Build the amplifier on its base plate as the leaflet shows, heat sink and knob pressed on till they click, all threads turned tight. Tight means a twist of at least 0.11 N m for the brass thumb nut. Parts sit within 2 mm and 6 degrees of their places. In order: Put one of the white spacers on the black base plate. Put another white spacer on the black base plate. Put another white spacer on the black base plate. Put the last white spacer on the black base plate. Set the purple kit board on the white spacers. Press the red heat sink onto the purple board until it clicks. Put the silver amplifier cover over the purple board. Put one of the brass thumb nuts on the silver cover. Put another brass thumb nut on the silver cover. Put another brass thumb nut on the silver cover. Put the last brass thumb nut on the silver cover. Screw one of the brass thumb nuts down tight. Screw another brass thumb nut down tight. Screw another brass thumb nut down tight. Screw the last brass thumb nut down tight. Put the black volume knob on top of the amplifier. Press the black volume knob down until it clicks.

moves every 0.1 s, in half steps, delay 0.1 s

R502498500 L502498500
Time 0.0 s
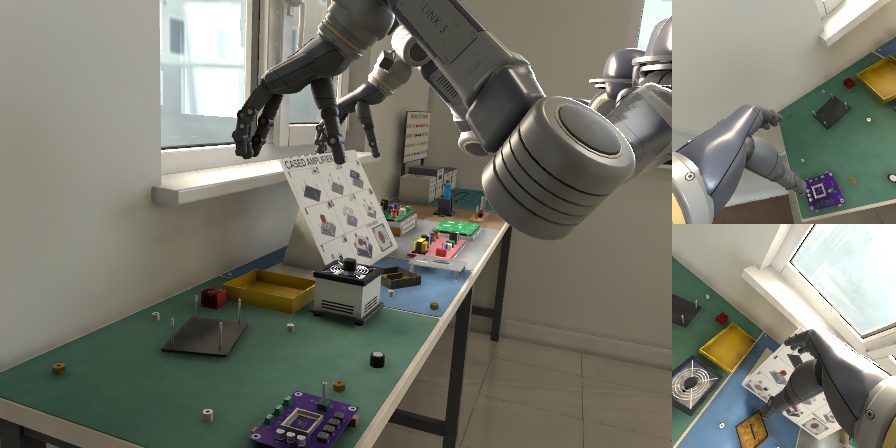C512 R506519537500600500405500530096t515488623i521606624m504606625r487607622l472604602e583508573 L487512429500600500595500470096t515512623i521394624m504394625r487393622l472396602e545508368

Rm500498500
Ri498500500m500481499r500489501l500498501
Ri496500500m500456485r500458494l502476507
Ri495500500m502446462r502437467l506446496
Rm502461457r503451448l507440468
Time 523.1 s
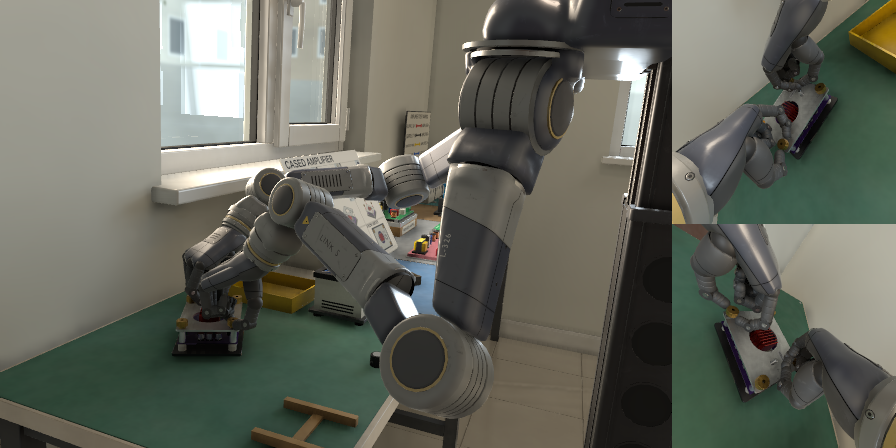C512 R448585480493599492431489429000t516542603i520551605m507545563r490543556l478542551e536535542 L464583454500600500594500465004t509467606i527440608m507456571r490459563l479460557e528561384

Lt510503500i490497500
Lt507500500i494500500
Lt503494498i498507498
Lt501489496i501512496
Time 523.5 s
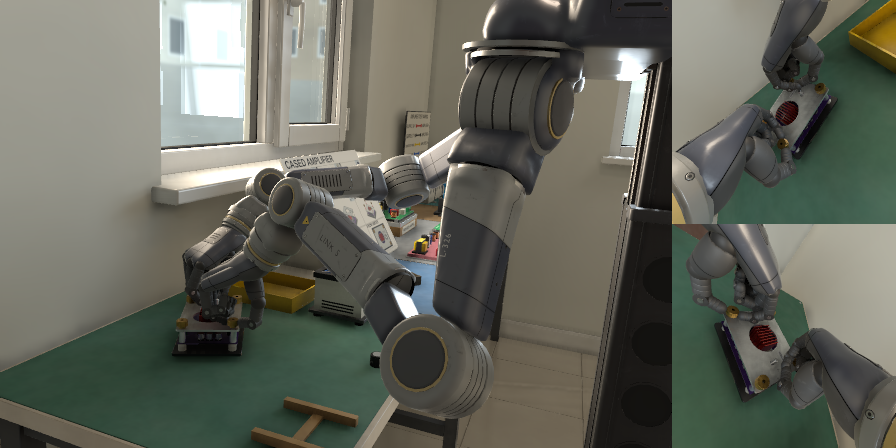C512 R448585480493599491431489429000t516542603i520551605m507545563r490543556l478542551e536535542 L464583454500600500594500465005t519468606i518439607m507456571r490459563l479460557e528561383

Lt500488496i502513496
Lt498489496i502512495
hold
Lt498489495
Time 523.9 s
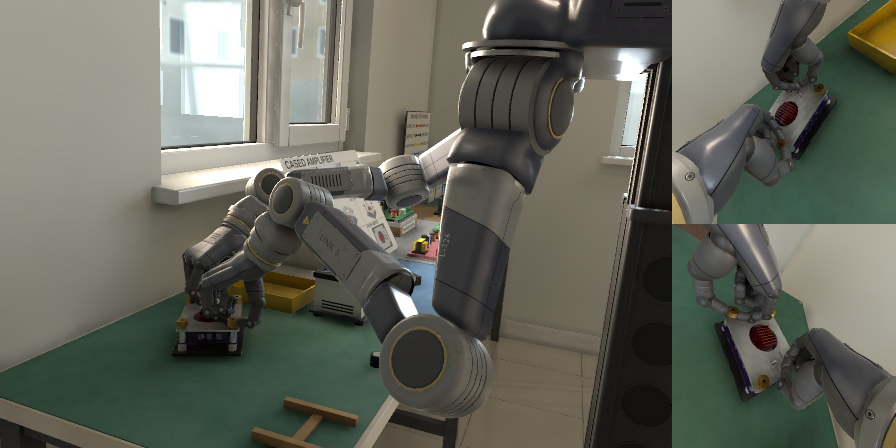C512 R448585480493599491431489429000t516542603i520551605m507545563r490543556l478542551e536535542 L464583455500600500594500465002t518466606i518442608m507456571r490459563l479460557e527561384

Li503511494
Lt498488494
hold
Lt500487495i500511495
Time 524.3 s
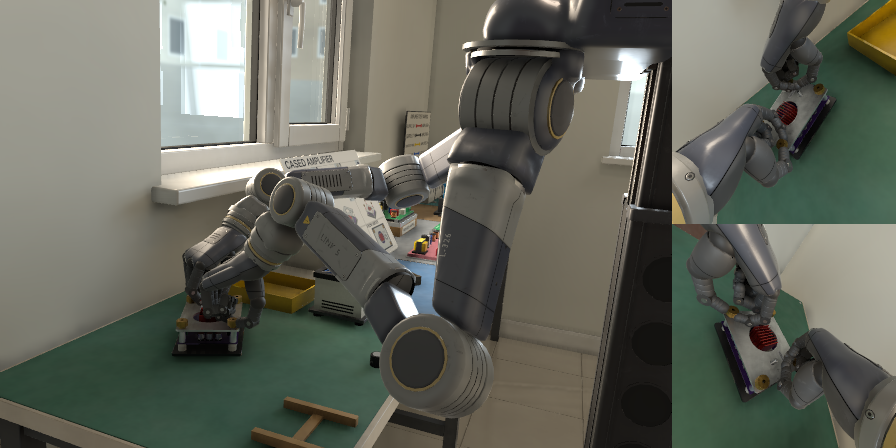C512 R448585480493599491431489429000t516542603i520551605m507545563r490543556l478542551e536535542 L464583455501600500594500465000t514465606i523443608m507456571r490459563l479460557e528561384

Lt501487495i499511495
hold
Lt497501500i502497501
Lt496503500i503494501
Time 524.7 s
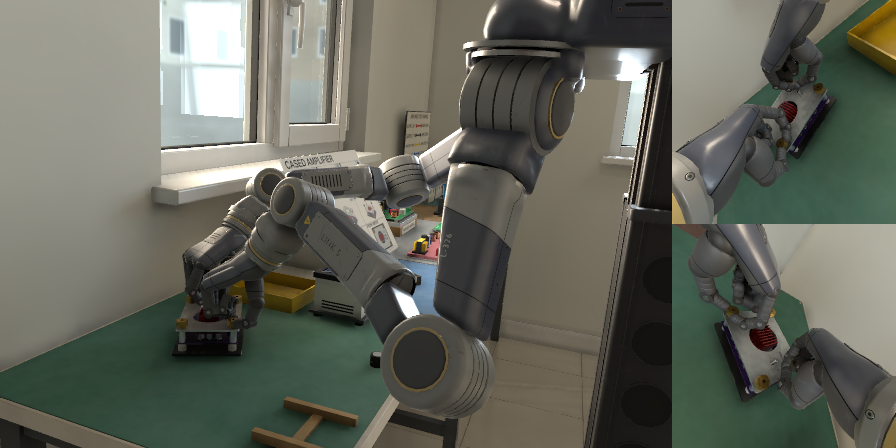C512 R448585480493599492431489429000t516542603i520551605m507545563r490543556l478542551e536535542 L464583454500600500594500465000t510463606i526447607m507456571r490459563l479460557e528561384

Lt497503500
Lt502503500i498495500
Lt508503500i493496500
Lt510503500i490496500
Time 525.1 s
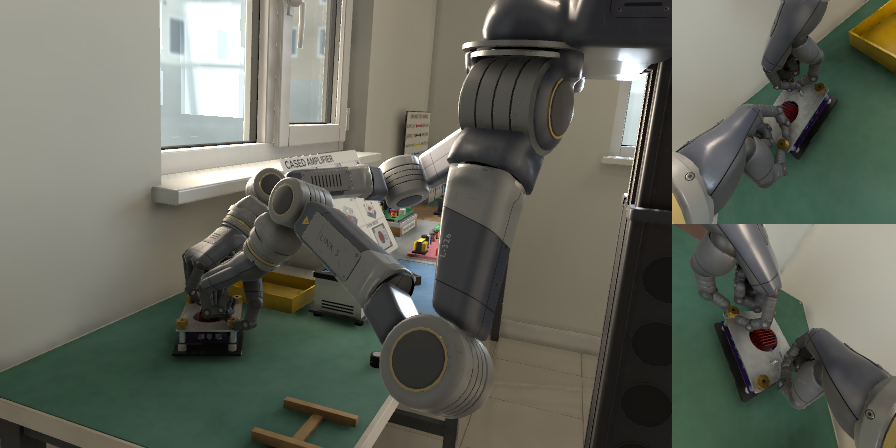C512 R448585480493599492431489429000t516542603i520551605m507545563r490543556l478542551e536535542 L464583454500600500594500465005t511468606i525440608m507456571r490459563l479460557e528561384

Lt508501499i492498500
Lt505497499i497504499
Lt502491497i501511496
Lt501488496i502513495
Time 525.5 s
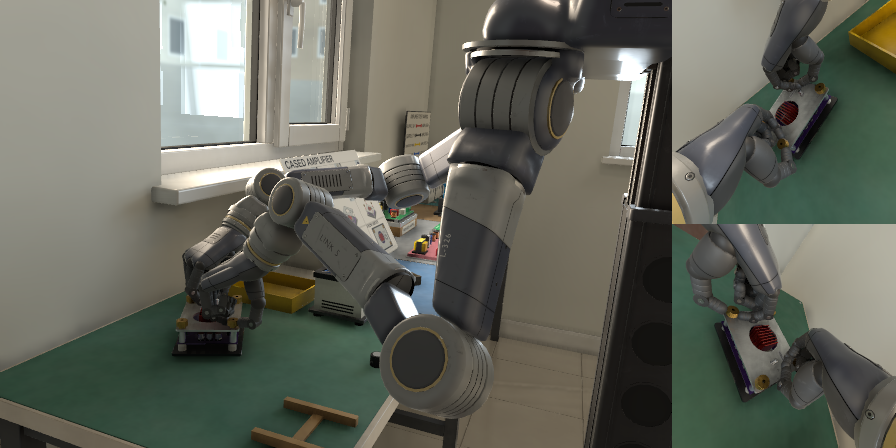C512 R448585480493599491431489429000t516542603i520551605m507545563r490543556l478542551e536535542 L464583454500600500594500465004t519467606i519440608m507456571r490459563l479460557e528561383

Lt498489496i502512495
hold
Lt498489495
Li502511494
